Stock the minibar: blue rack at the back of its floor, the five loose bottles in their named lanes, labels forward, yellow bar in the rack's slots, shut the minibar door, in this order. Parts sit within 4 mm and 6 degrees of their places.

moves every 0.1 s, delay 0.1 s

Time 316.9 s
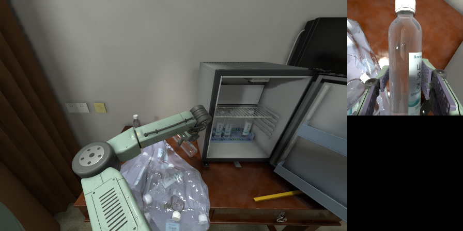C529 R518614381480587544578487561052e451573312

R542488451512503503500e516467504
R543488452513504503500e524464508
R547489455514507504500e535472516
R550490463515509504500e546479522
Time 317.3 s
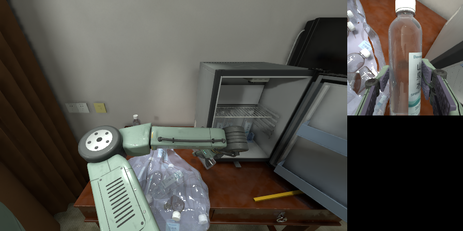C529 R537609360479575563583480552052e458561314

R556491474517511503500e555481524
R559492485518514503500e558486522
R560493497519518503500e554495518
R556495507520520502500
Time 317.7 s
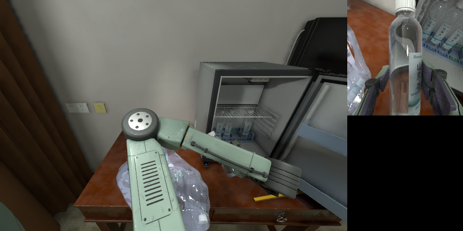C529 R561606350489555583592473530052e480553324

R550497516520522501500e523503508
R542498521519522500500e505516508
R534500525518522500500e490524507
R529502528518523500500e479529504
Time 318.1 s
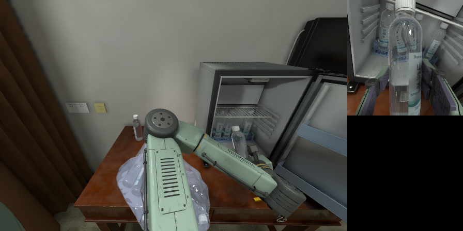C529 R582605357517528594595471491052e492555329

R526503529518524500500e474524500
R522504528518524500500e476516497
R520506528518524501500e480510496
R519508528518523501500e485514498
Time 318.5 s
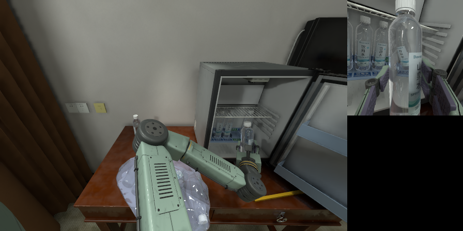C529 R594607369550503587585479452052e484565330

R520509528517522501500
R520510526516520502500
R515509521512514502500
R510506515507508501500
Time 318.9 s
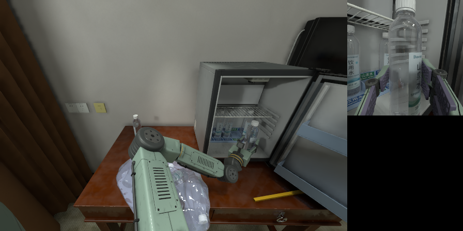C529 R604611381576484563564497423052e480575331

R505502508503503500500
hold
hold
hold
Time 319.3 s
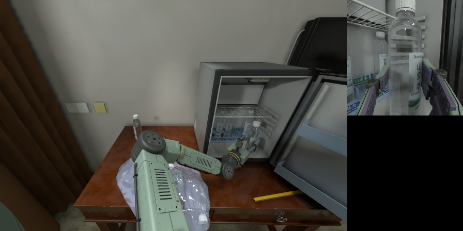C529 R606612382578483560561499421052e481577331

hold
hold
R499498501
hold
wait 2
